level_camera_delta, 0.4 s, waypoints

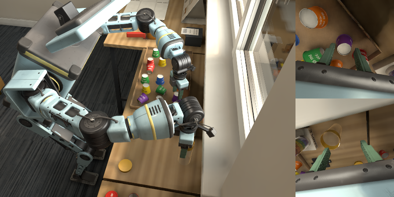R 138 829 528, 0 100 1, -17 1 -99, 78. L 154 945 919, 0 100 0, 37 0 -93, 49. Base. Camera 1002, 0 73 68, 100 0 0

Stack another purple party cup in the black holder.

R500500500 L500514501500500500500 B500500500
